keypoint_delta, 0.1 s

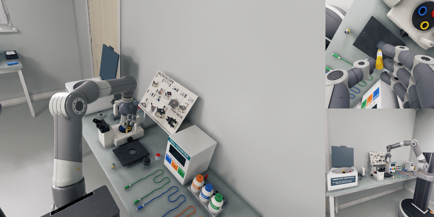R -131 782 953, 1 100 1, 30 -2 95, 11, tips 0 -19 176, 30 13 178, 0 16 179, -30 13 178. Base. Camera 1844, 7 56 83, 99 -12 0

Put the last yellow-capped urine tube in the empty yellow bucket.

R495530503502499512495500490t500502499i500500500m500496498r500500500 B500500500
